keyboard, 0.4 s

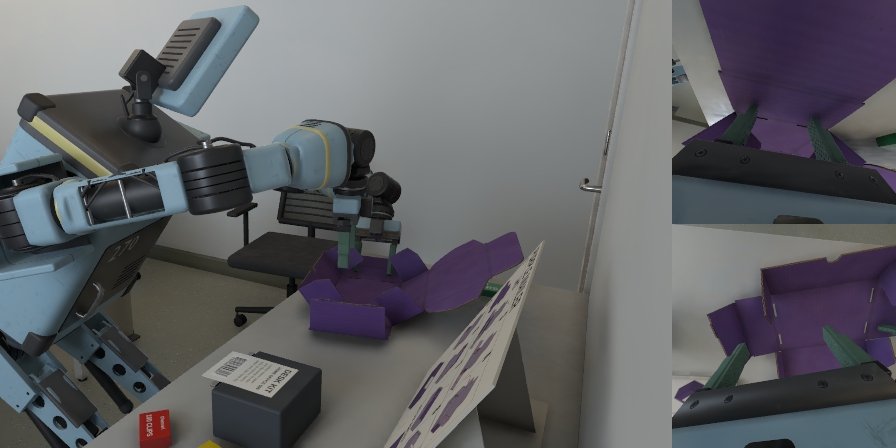R 35 369 1035, 0 100 1, 13 -1 99, 104. L 107 492 1260, -12 84 -53, 98 0 -22, 70. Base. Camera 510, 1 29 96, 100 -4 0

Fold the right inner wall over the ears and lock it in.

L> a30 s42 q4
